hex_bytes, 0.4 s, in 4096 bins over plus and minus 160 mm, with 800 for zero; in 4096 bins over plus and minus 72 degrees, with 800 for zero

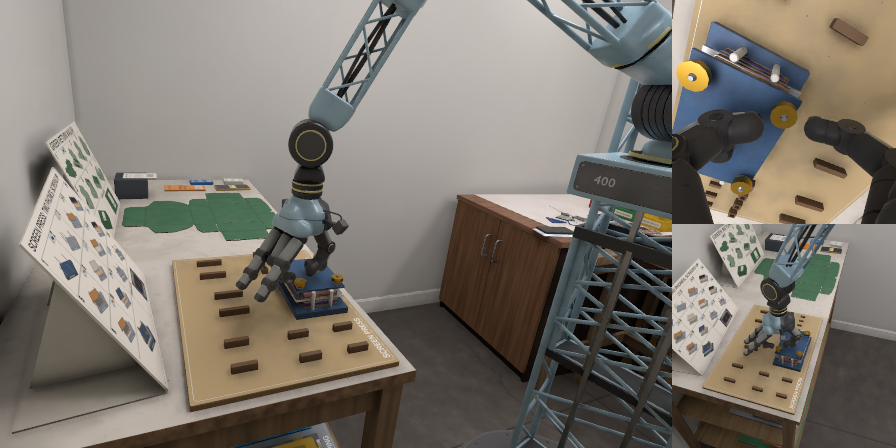R -38 382 761, 0 100 0, -68 0 -73, 34, tips 0 -29 158, 30 125 157, 0 28 160, -30 122 159. Camera 472, 3 32 95, 100 -9 0

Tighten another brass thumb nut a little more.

80280D8C2800800800C7B800800800800800800800800800800800800
